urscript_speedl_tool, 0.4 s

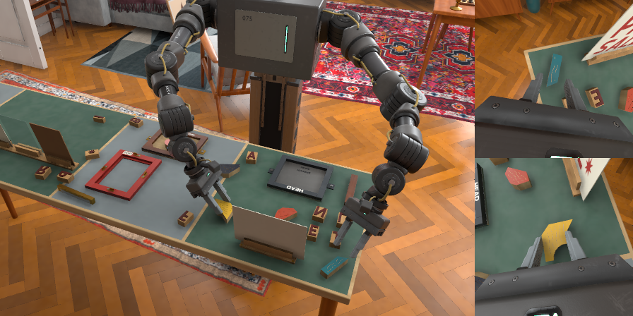R -41 920 938, 53 81 -24, -41 0 -91, 44. L 288 897 757, -45 81 -38, -64 0 77, 43. Base. Camera 959, 0 62 78, 100 0 0

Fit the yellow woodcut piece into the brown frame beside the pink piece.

speedl(in_tool([-0.002, -0.031, -0.095, -0.31, 0.00, 0.44]), a=5) # right
rq_move(167) # right
speedl(in_tool([0.000, 0.000, 0.000, 0.00, 0.00, 0.00]), a=5) # left
rq_move(155) # left
set_base([0.000, 0.000, 0.000])
